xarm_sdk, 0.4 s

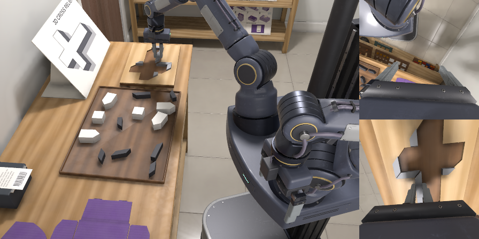R 289 -682 49, 0 0 -100, 94 -34 0, 16. L 230 278 296, 0 0 -100, 0 100 0, 110. Base. Camera 534 646 930, -18 -70 -69, -97 26 -1
right.set_servo_cartesian([289.2, -681.6, 48.5, -180.0, -0.2, 69.8])
right.set_gripper_position(125)
left.set_servo_cartesian([229.9, 278.4, 296.4, 179.9, -0.1, 180.0])
left.set_gripper_position(850)
base.move(0.0, 0.0, 0.0)

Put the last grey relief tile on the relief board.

right.set_servo_cartesian([288.3, -682.3, 33.8, -180.0, -0.2, 69.8])
right.set_gripper_position(71)
left.set_servo_cartesian([230.1, 278.4, 296.3, 179.9, -0.1, 180.0])
base.move(0.1, -0.3, 0.0)
